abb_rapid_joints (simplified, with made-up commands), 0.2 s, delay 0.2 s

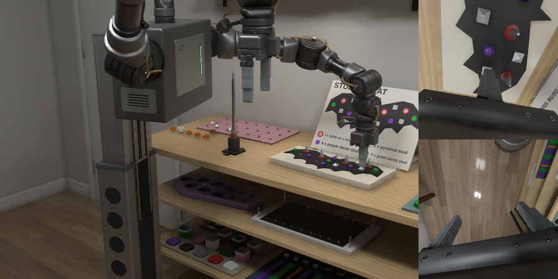R joints -27 142 34 98 -77 43 131, 477 -416 450, 0 0 -100, 0 100 0, 110. L joints 85 26 -112 56 -67 9 101, 631 327 54, 0 0 -100, 39 92 0, 0. Torso joints 783. Base. Camera 804 -1465 679, -37 88 -29, 92 38 -2
T_ROB_R: MoveAbsJ [-26.8,142.0,33.8,97.9,-76.8,43.4,131.0], v10, fine, tool0;
T_ROB_R: g_MoveTo 110.0;
T_ROB_L: MoveAbsJ [84.7,25.6,-112.1,56.2,-66.7,9.4,100.7], v10, fine, tool0;
T_ROB_L: g_MoveTo 0.0;
Set_torso [782.9];
Set_base [0.0,0.0,0.0];

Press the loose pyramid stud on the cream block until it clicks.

T_ROB_R: MoveAbsJ [-27.0,142.2,33.8,97.7,-76.8,43.4,130.9], v10, fine, tool0;
T_ROB_L: MoveAbsJ [84.1,25.2,-112.2,55.1,-66.3,9.6,100.3], v30, fine, tool0;
T_ROB_L: g_MoveTo 0.4;
